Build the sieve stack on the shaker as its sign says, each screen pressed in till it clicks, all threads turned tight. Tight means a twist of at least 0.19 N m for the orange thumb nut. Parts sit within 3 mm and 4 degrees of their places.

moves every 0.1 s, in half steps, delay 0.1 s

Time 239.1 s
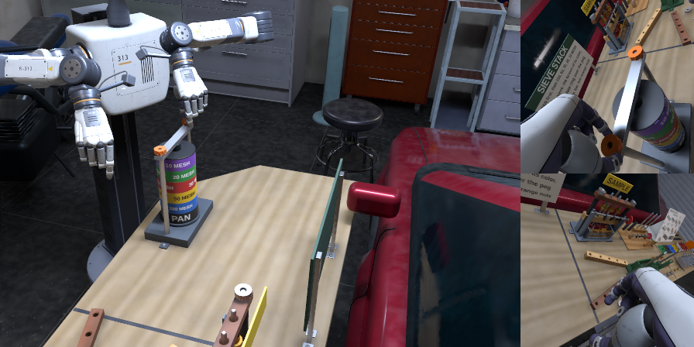C532 R417653506499600500540500408027t515518624i515576625m506544574r490540566l478539560e326612549 L455654572500600500462500593011t516473624i515436625m506456571r490460563l479461557e503613654

L500498500500570502500t504460482i508540479m500500497
L502500500500570502500m500500497r500500497l500500498
L502500500500568500500t505460481m500500497l500499498
L502500500500568500500m500500497r499499497
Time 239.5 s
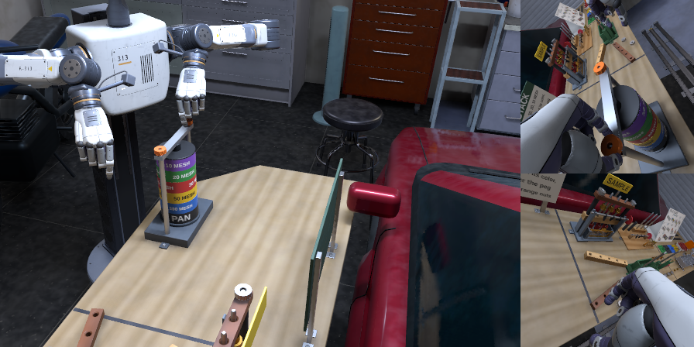C532 R417653506499600500540500408027t515518624i515576625m506544574r490540566l478539560e326613549 L455654572500600500513500599011t515473624i516436625m506456567r491460559l479461554e509620660

L502500498500570500500
L502500498500570500500m500499498l500499498
L500500498500570500500e492526480
L500500498500570500500i508540478m500499498r500499499l500499499
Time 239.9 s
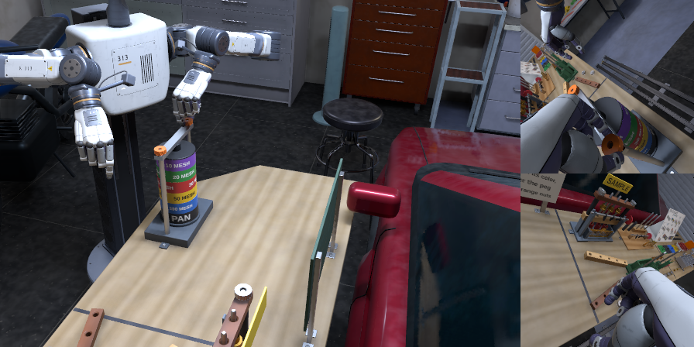C532 R417653506499600500540500408027t515518624i515576625m506544574r490540566l478539560e326613549 L455654572500600500560500580012t519472624i515436626m506456564r490459557l478459552e510629659

L500500500500570500500
L500500500500570500500t498461482r500498499
L500500500500570500500
L500498502500562500500
